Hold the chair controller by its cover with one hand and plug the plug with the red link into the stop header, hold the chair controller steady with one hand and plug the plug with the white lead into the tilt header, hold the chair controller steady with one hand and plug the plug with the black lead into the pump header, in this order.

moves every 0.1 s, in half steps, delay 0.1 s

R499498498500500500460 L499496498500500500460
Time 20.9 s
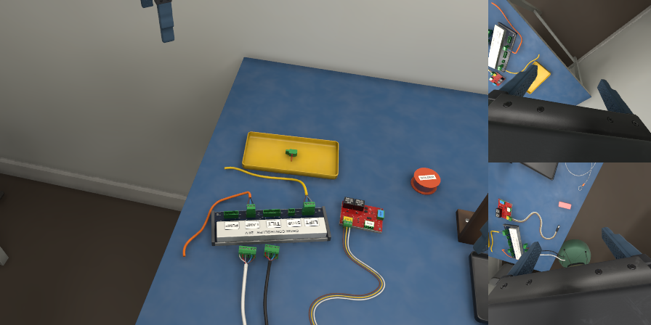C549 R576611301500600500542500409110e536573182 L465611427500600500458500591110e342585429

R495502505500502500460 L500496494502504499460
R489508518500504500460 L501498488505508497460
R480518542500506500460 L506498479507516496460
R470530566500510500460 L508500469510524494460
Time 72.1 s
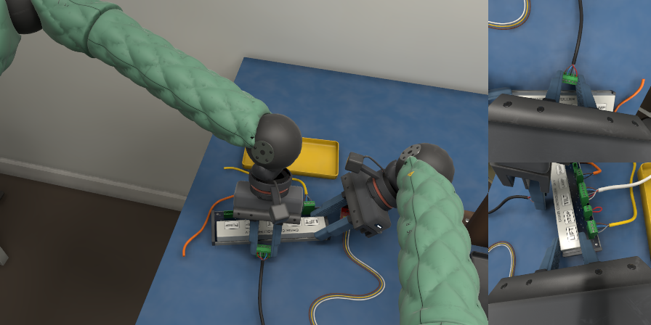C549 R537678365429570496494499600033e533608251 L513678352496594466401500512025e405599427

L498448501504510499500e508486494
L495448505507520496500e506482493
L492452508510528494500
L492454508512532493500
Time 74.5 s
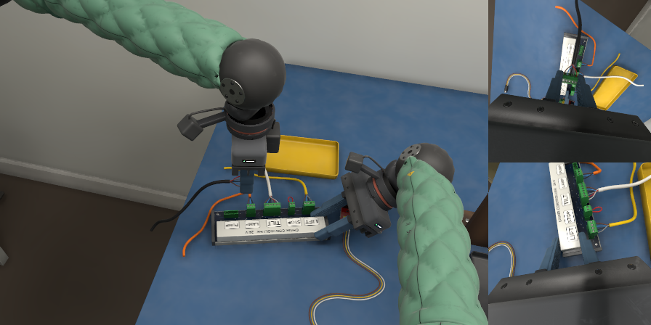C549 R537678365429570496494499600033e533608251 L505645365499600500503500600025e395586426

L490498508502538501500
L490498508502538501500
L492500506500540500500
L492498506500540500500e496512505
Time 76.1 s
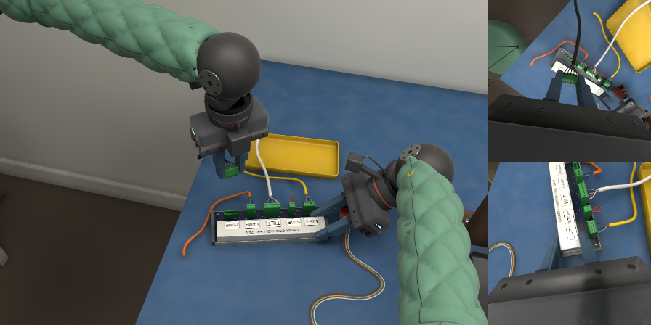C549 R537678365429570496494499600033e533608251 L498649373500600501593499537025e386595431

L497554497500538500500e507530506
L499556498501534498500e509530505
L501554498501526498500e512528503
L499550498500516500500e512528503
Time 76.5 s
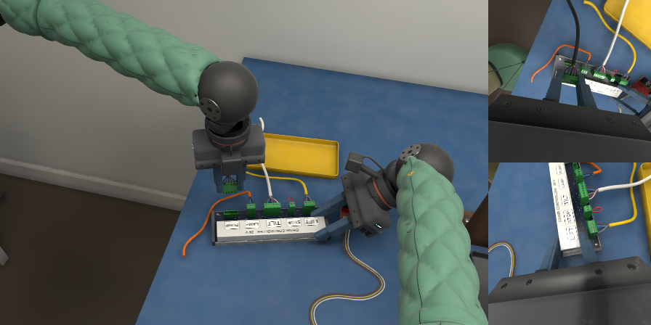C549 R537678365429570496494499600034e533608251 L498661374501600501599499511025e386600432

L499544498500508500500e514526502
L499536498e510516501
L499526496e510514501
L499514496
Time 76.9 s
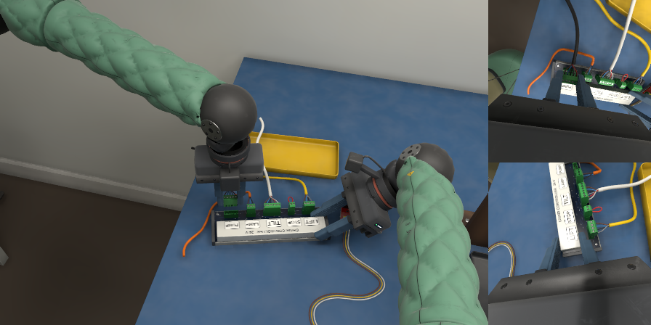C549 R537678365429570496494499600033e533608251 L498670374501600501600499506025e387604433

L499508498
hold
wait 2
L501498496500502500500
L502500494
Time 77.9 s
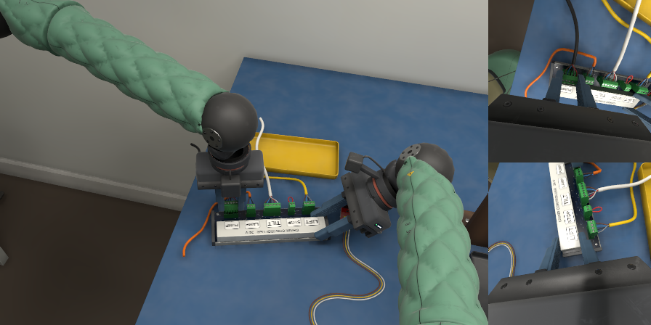C549 R537678365429570496494499600034e533608251 L498673373500600501600500505025e388605433

L499510498
R497496497 L499512498
L499514498
hold
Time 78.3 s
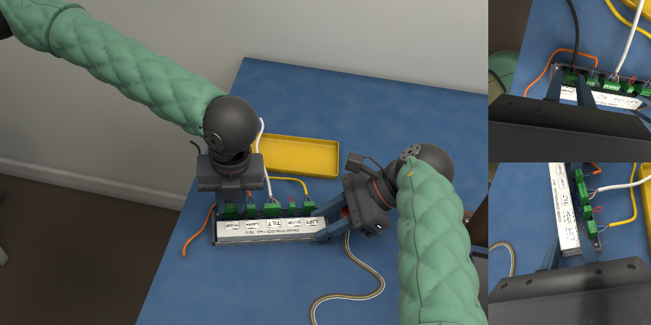C549 R537678365429570496494499600033e533608251 L498675373500600501600500504025e388606433

L501506498
L501500498
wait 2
L499500498501500498510
L499500498501500498508
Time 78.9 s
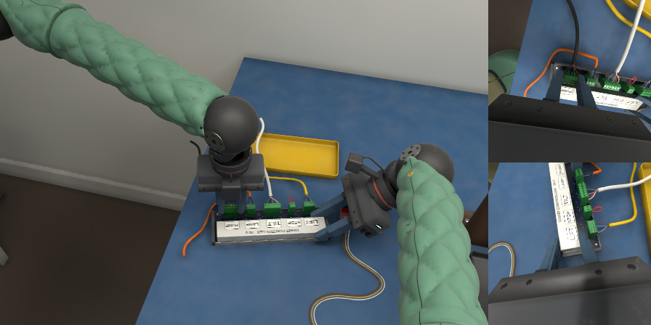C549 R537678365429570496494499600033e533608251 L498675373500600500600500504025e388606433

hold
hold
L499490496
L499480496
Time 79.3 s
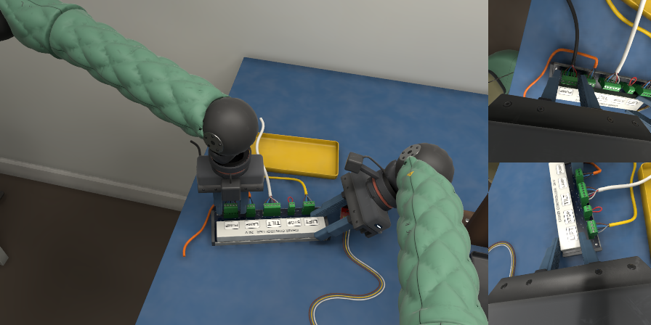C549 R537678365429570496494499600034e533608251 L498675373500600500600500504033e388607433

L499474496500498500500
L501472498
L501478498
hold
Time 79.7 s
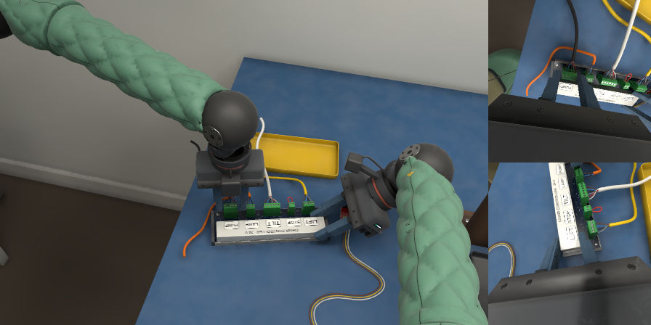C549 R537678365429570496494499600033e533608251 L498671373500600500600500505033e388605433

hold
hold
L499496498500498500467
Le511498497
hold
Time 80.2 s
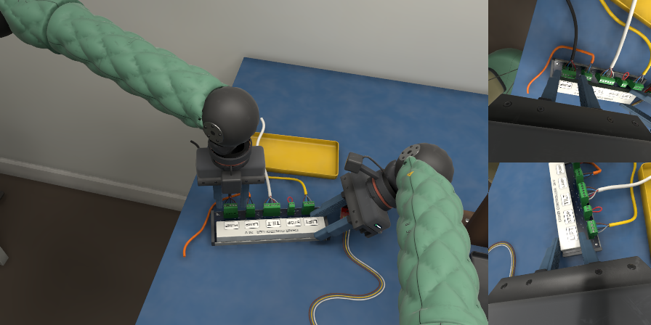C549 R537678365429570496494499600033e533608251 L498670373500600500600500506025e388605433

hold
hold
hold
L499500498
L499504498
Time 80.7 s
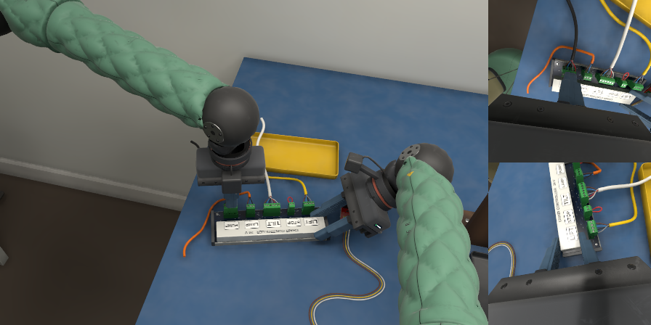C549 R537678365429570496494499600034e533608251 L498670373500600500600500506000e388604433

L499510498
L499516498
L499520498
L499530498
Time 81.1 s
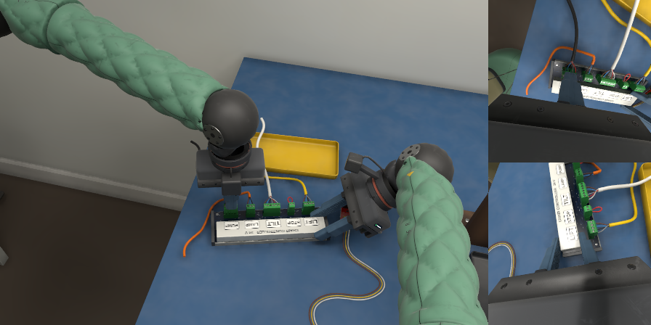C549 R537678365429570496494499600034e533608251 L498671373500600500600500506000e388605433

L499532498
L499528498
hold
L499524498
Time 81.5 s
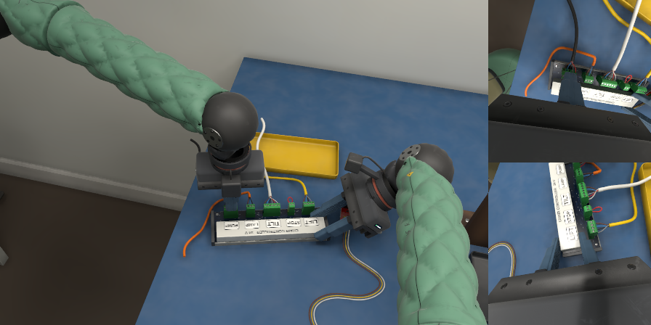C549 R537678365429570496494499600033e533609251 L498673373501600501600499506000e388606433

L499510498
L499488498
L499468498e507490496
R499496498 L499454496e505482495
L497460495
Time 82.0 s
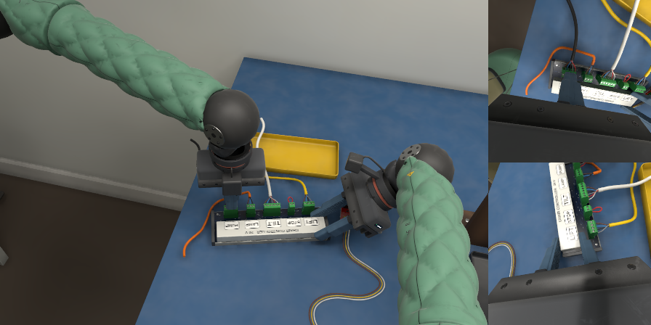C549 R537678365429570496494499600034e533609251 L498671373500600500600500506000e388605433

hold
hold
hold
hold
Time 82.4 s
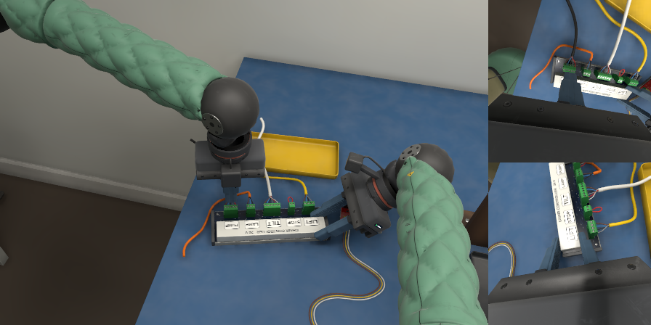C549 R537678365429570496494499600033e533609251 L498666373500600500600500506000e387603432

R499496498502500501510 L499496498502500501540
R499496498502500501507 L499496498502500501540
L501496498500500500540
L501498498500500500535
hold
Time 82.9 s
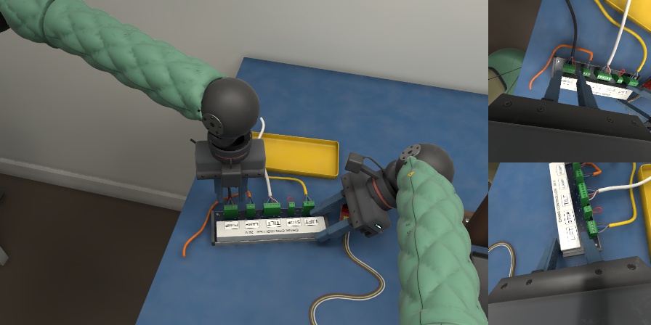C549 R537677365429570496494499600040e533608251 L498666373500600501600500506038e387602432

hold
R501494496 L499490498
R503488497 L499482498
R507476498 L499466498
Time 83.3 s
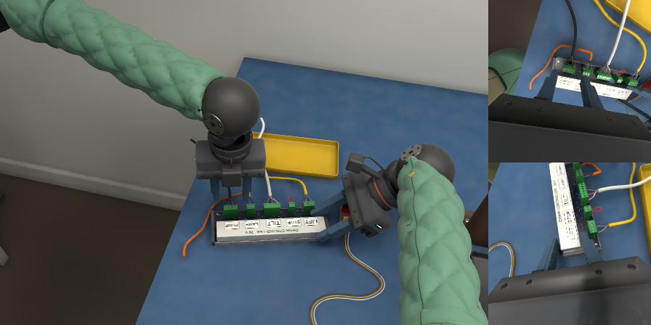C549 R538677365429570496494499600040e533609251 L498665373500600501600500506041e388602432

R509464498 L499450498
R511450497 L499434498
R509436496 L499426496e508476494
R507424498 L499426496e506472493
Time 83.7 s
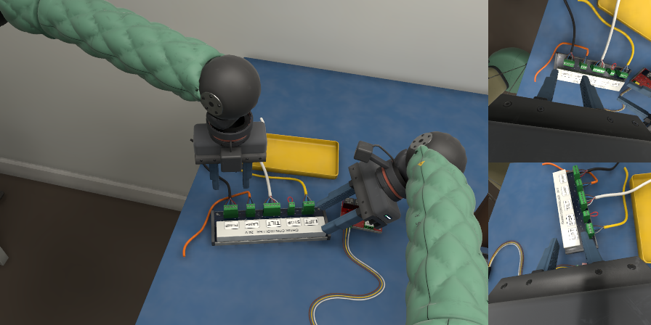C549 R540669365429570496494499600040e532606251 L498655373500600501600500506041e387600432

R501414496 L499428498e508474492
R499412498 L499442498
R499414498 L501458498
R499430498 L501476498
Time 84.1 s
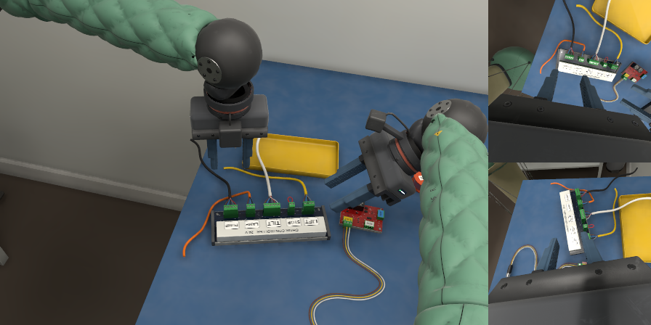C549 R540652365429570497494499600040e531598250 L498641373500600501600500506041e386594431

R499450498
R499470498 L499496496
hold
hold
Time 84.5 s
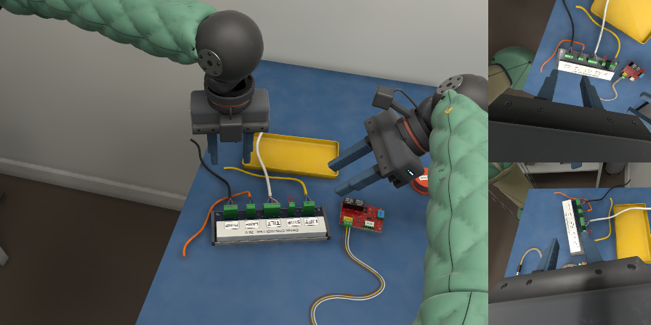C549 R540643365429570496494499600040e530593250 L498640373500600501600500506041e387593430

hold
hold
hold
R499498496
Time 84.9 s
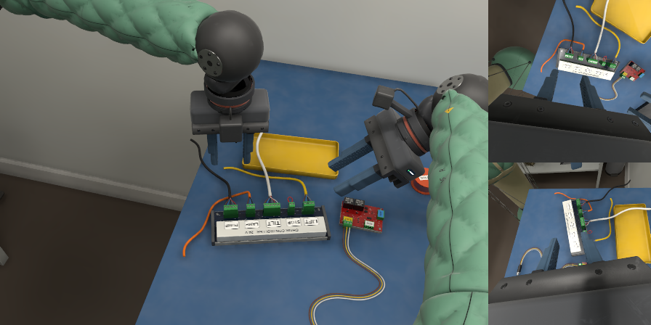C549 R540643365429570496494499600040e530593250 L498640373500600501600500506041e387593430

hold
hold
hold
hold
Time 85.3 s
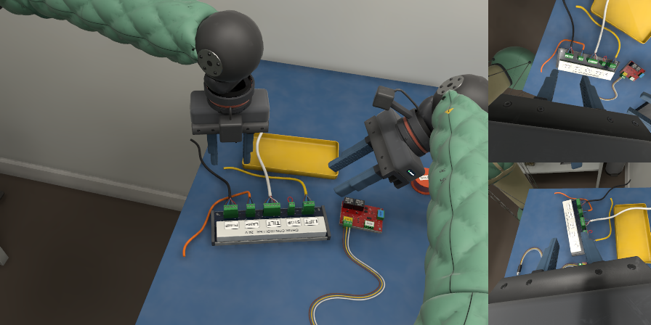C549 R541643365429570496494499600040e530593250 L498640373500600501600500506041e387593430

done
